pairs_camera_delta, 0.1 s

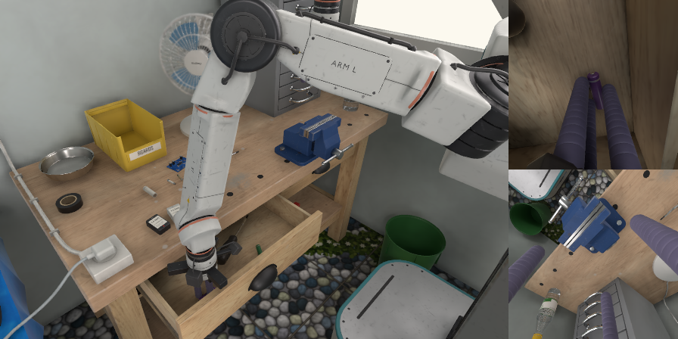R 179 -270 932, 0 81 58, -72 40 -56, 116. L -122 311 848, -1 81 59, 69 43 -58, 21. Camera 763, 1 -81 -58

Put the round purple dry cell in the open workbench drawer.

R: position x=+0 y=+0 z=+0 | L: position x=+0 y=+3 z=+2 rotation rx=+0.1 ry=+0.0 rz=+0.1 grip=-20
